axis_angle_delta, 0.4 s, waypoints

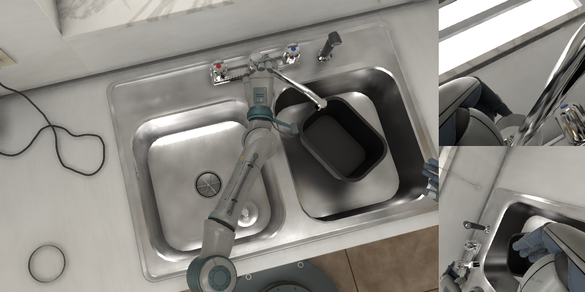R 411 -291 254, 66 73 -18, 48 -60 -64, 93, tips 15 -10 122, 21 103 119, 4 105 123, -13 105 119, -28 101 98. L 813 -87 81, 68 -36 -64, -65 10 -75, 28, tips 15 -11 123, 15 -77 123, 7 -33 72, -8 -29 65, -17 -31 58. Camera 432 169 1133, 20 -6 -98, -31 -95 0

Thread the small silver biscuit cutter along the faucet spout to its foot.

left position: 1.6 0.3 -0.2; rotation: 0.95 -0.32 0.01 0.7; gripper: 1.4; thumb: 0.0 -0.9 -0.1; index: 0.2 1.3 -0.1; middle: 0.0 0.0 0.3; ring: -0.1 -0.1 0.1; little: 0.1 0.0 0.3
